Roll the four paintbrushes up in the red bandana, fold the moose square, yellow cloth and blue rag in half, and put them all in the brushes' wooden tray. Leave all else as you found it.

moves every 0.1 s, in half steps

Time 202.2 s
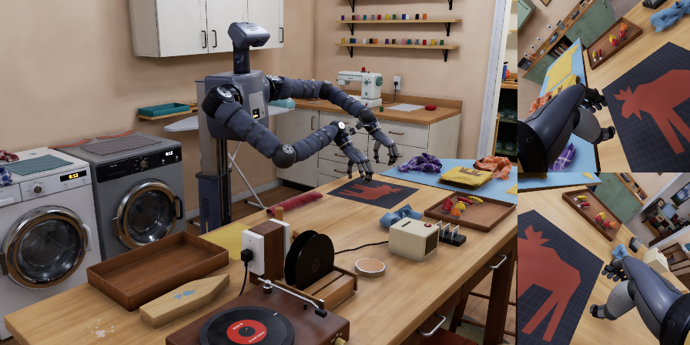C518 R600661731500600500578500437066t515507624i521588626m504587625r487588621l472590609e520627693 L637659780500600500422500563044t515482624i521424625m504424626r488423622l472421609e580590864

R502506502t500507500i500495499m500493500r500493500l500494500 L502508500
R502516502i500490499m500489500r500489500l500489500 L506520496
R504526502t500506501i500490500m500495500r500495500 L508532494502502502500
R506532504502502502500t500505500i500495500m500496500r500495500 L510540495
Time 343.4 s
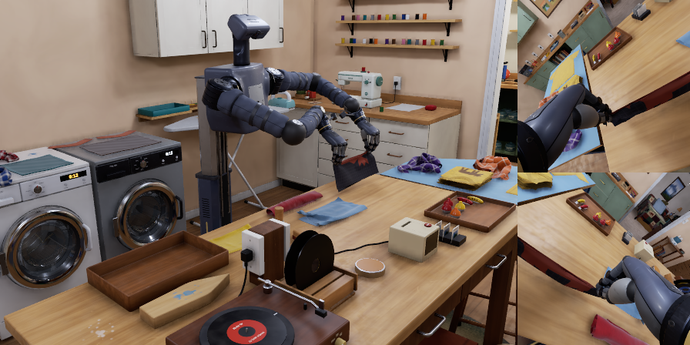C518 R581649750502600498573498431000t514541625i522550626m502549626r487547621l473549609e529604695 L622649793502600498426503567000t517458626i523446627m505451626r487453622l472451609e567582880

R495490484498498498500 L493490488
R493486476498496498500 L489486479498498498500
R492482468498496498500 L483482473498496498500
R488478459498496498500 L480478467498496498500
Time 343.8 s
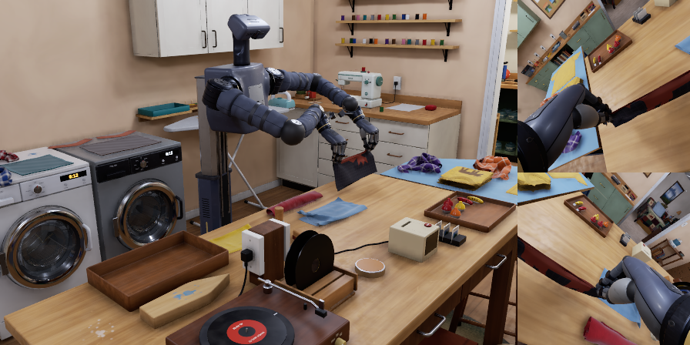C518 R580646745503600497574496433000t514541625i522550626m502549626r487547621l473549609e527603689 L620646789503600497425504566000t517458626i523446627m505451626r487453622l472451609e568582879

R487476451498494498500 L478476461498496498500
R485474441498494498500e475478441 L475474453498494498500
R484474435498494498500e469474436 L471474444498494496500
R482476429496492496500 L469476438498494496500
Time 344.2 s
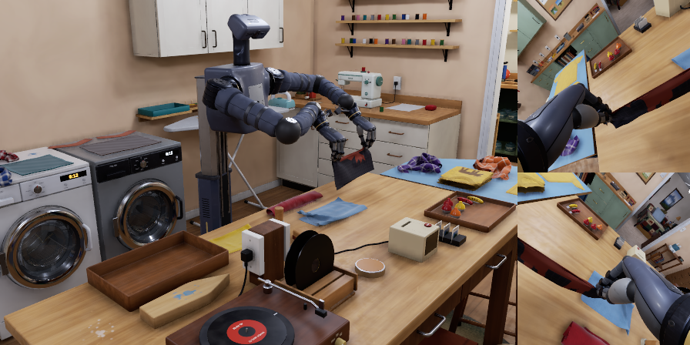C518 R577640733505600496577493436000t514541625i522550626m502549626r487547621l473549609e522599677 L615641779506600496423507563000t517458626i523446627m505451626r487453622l472451609e573584874

R480478427496492496500 L467478438496492496500e533508454
R480480427496492496500 L465480438496492496500e533510452
R480482427496492496500 L465482436496492496500
R480484427498492496500 L465484436498492496500
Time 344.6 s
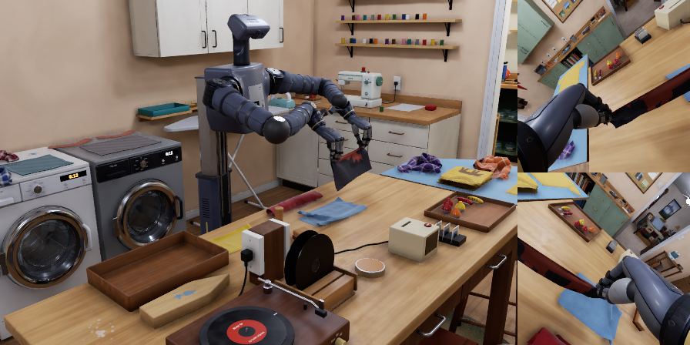C518 R572636716509599493580489442000t514541625i522550625m502549626r487547622l473549609e511595662 L607636765509599493419512558000t517458626i523446627m505451626r487453622l472451609e580587863

R480486425498492496500e433476442 L465486436498492496500
R478488425496492496500 L466486434496492496500
R478490425496492496500 L466488434496492496500
R478492425498492496500 L466492434498492496500
